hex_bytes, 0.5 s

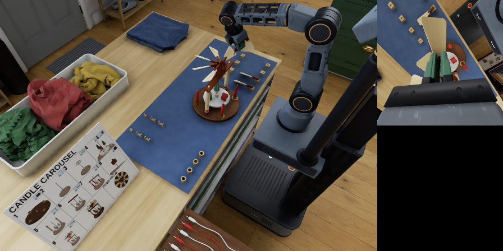R 233 744 990, 37 91 17, 48 -3 -88, 7. Base. Camera 1083, 0 81 59, 100 0 0

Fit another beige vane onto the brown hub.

54A9087206BC816B21FFF800800800
